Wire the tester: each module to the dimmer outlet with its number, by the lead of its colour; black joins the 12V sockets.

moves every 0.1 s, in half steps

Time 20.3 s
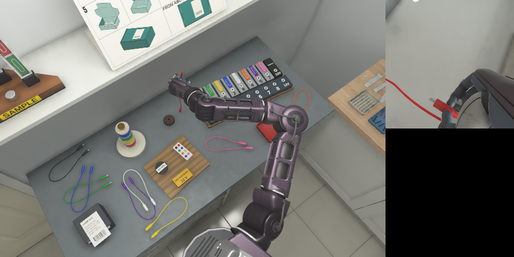C565 R488709394506538592400500506001t514529591i515547592m505537553r491536547l481535543e574697345

hold
hold
hold
hold
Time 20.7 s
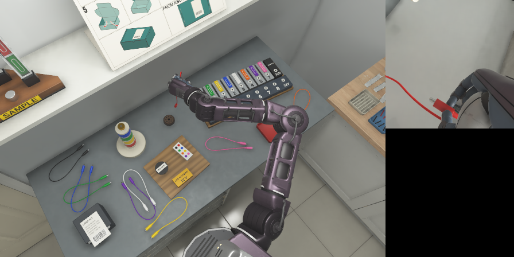C565 R488709394505538592400500506001t514529591i515547592m505537553r491536547l481535543e574697345

hold
B499498502
B493490510
B484479522
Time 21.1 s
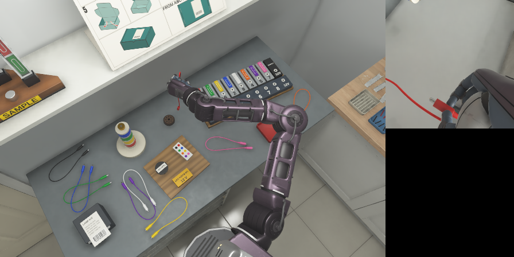C565 R486710394504537593400500504001t514529591i515547592m505537553r491536547l481535543e575697346

B475466535
B469457544
B466450551
B466449552
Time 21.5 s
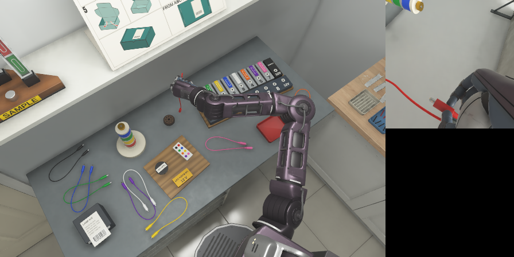C565 R489709393492538592400500491001t514529591i515547592m505537553r491536547l481535543e581697354

B467451550
B471459543
R494498494502500499500 B478469532
B486481520
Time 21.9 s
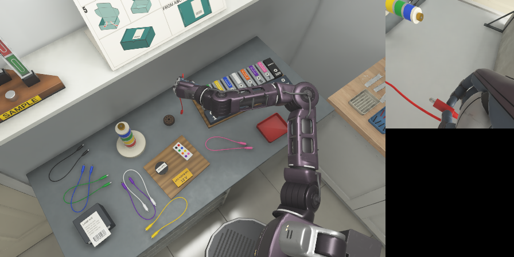C565 R490709392482538591402500481001t514529591i515547592m505537553r491536547l481535543e585697365

hold
hold
hold
hold
